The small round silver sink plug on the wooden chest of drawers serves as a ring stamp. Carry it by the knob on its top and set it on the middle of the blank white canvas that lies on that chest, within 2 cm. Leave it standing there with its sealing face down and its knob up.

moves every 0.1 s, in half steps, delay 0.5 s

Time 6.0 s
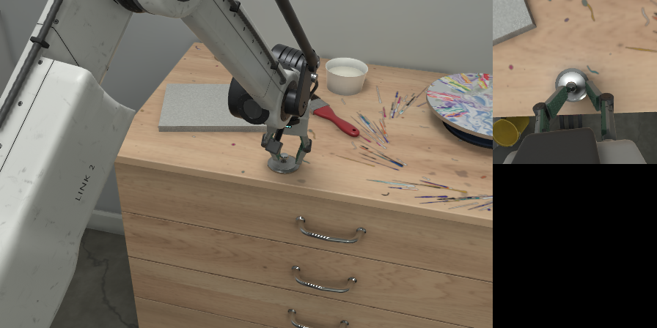C535 R522668491504595532599501484039e477535384

R487472496
R490482500
hold
hold
R498500500
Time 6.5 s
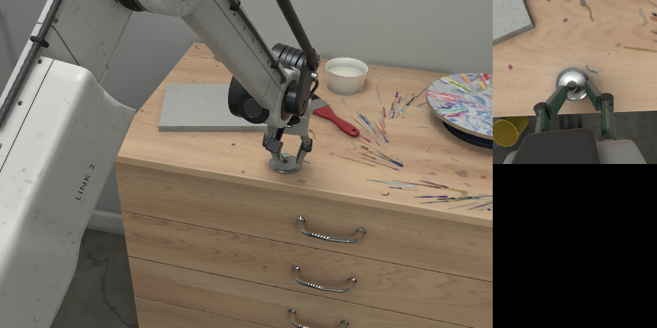C535 R522666490505595531599500484041e476533383

hold
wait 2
R503510504
R505520507
R506528509
R504528509
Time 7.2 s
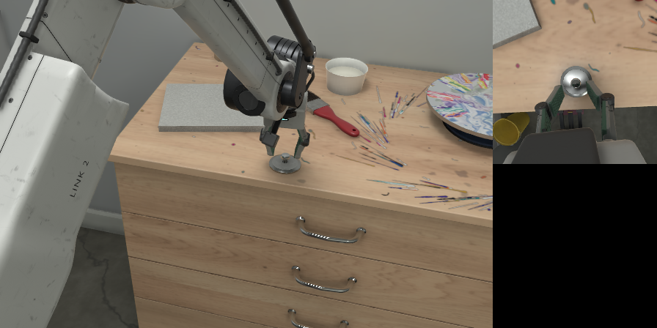C535 R520664490505595531599500484042e475532382

R501520506
hold
hold
hold
R500500500500500500460
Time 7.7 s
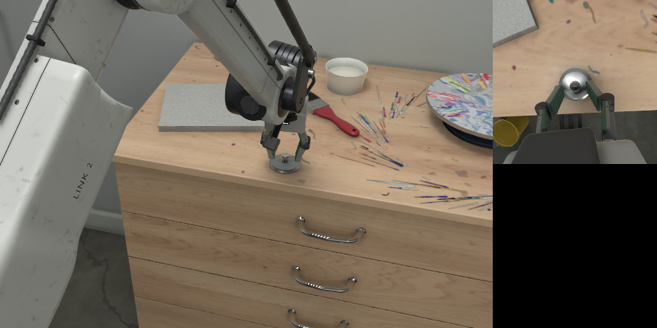C535 R521667492505595531599500484042e476535384

R500500500500500500460
R500500500500500500460
R500500500500500500465
hold
hold
R500498500
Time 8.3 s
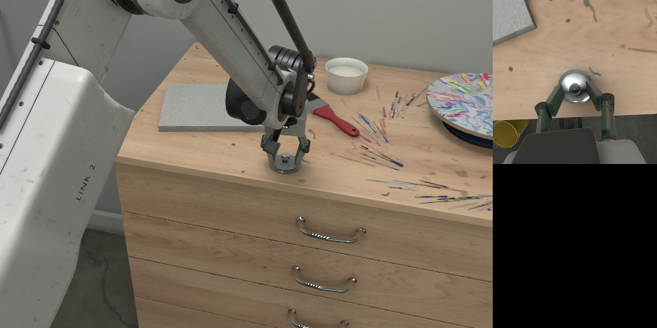C535 R521669492505595531599500484035e477536385

R500490502
R497476505
R492452512500498500500
R482434524
R465424550500494500500
R449428573500492500500
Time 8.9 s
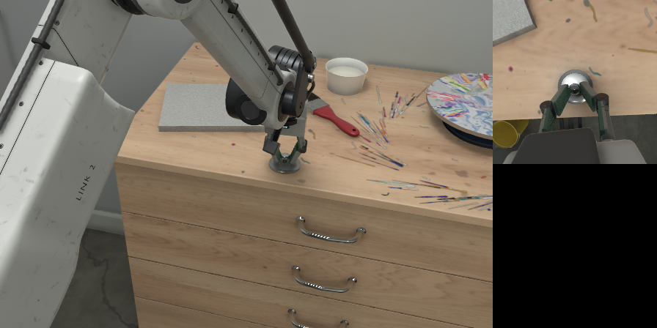C535 R521669492505595531599500484020e477535385

R435442594500490500500
R426458604500488500500
R423476608502486500500
R421488611502484500500
R421498611502484500500
